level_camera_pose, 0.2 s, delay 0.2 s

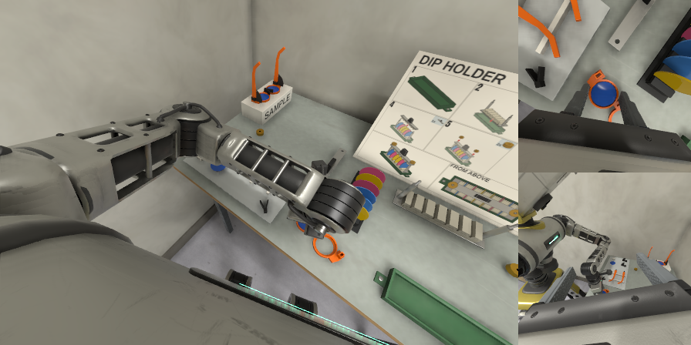R 309 54 120, -92 21 32, 27 -23 93, 110. L 123 435 174, 8 95 29, 96 0 -28, 54. Base. Head 19 54. Camera 461, 0 81 58, 100 0 0
R577514280408521532527477593110 L531609294508595529596500472054 B500500500 E500500

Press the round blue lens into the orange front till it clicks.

L531609293508595529596500472014
